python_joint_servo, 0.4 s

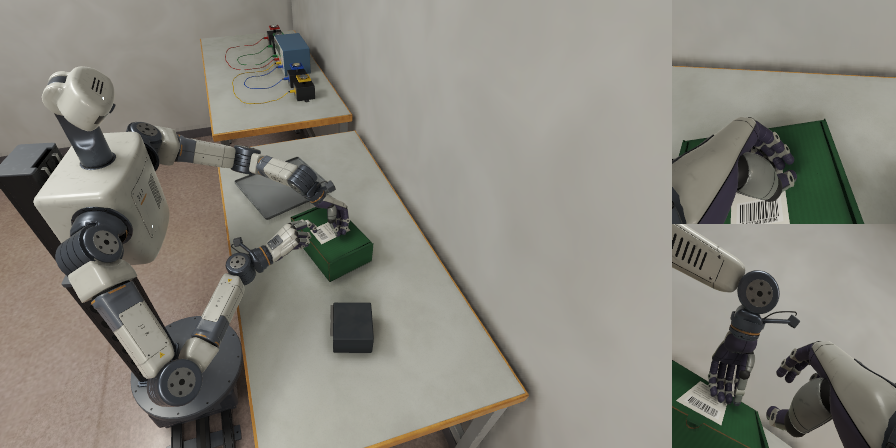R joints 33 40 -63 122 -45 -41 85, 545 -27 981, 78 38 -50, 44 23 87, 40, tips 15 20 124, 24 74 125, 7 75 125, -10 41 66, -21 40 59. L joints 58 23 -58 90 35 -82 101, 652 52 912, 10 -52 -85, -78 -57 25, 6, tips 15 -36 124, 21 -57 125, 4 -58 125, -12 -55 121, -27 -60 110. Torso joints 683. Base. Camera 538 -845 1807, 8 72 -69, 99 -11 0
right.servo_j([0.568, 0.700, -1.105, 2.128, -0.783, -0.720, 1.491])
right.gripper.move(0.040)
right.move_thumb(0.015, 0.020, 0.124)
right.move_index(0.024, 0.074, 0.125)
right.move_middle(0.007, 0.075, 0.125)
right.move_ring(-0.010, 0.041, 0.066)
right.move_little(-0.021, 0.040, 0.059)
left.servo_j([1.005, 0.407, -1.012, 1.573, 0.613, -1.427, 1.767])
left.gripper.move(0.006)
left.move_thumb(0.015, -0.036, 0.124)
left.move_index(0.021, -0.057, 0.125)
left.move_middle(0.004, -0.058, 0.125)
left.move_ring(-0.012, -0.055, 0.121)
left.move_little(-0.027, -0.060, 0.110)
torso.move(0.683)
base.move(0.000, 0.000, 0.000)

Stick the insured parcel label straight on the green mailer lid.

right.servo_j([0.568, 0.699, -1.106, 2.130, -0.782, -0.722, 1.489])
right.move_thumb(0.015, 0.019, 0.124)
right.move_little(-0.022, 0.040, 0.059)
left.servo_j([1.008, 0.458, -0.980, 1.645, 0.648, -1.473, 1.759])
left.gripper.move(0.007)
left.move_ring(-0.012, -0.059, 0.122)
